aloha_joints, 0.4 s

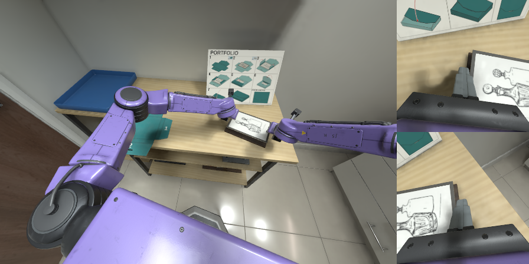R joints 126 25 30 103 51 45 90, 624 -203 52, 63 -10 -77, -16 -99 0, 0. L joints 93 22 73 84 38 64 53, 662 37 53, 63 -10 -77, -15 -99 0, 0. Torso joints 658. Base. Camera 120 24 585, 56 20 -80, 34 -94 0
[1.623, 0.377, 1.278, 1.468, 0.670, 1.123, 0.917, 0.00, 2.201, 0.430, 0.523, 1.806, 0.896, 0.781, 1.579, 0.00, 0.658, 0.000, 0.000, 0.000]

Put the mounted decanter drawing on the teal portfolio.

[1.613, 0.347, 1.276, 1.450, 0.659, 1.125, 0.935, 0.00, 2.175, 0.404, 0.540, 1.784, 0.893, 0.791, 1.591, 0.00, 0.658, 0.000, 0.000, 0.000]
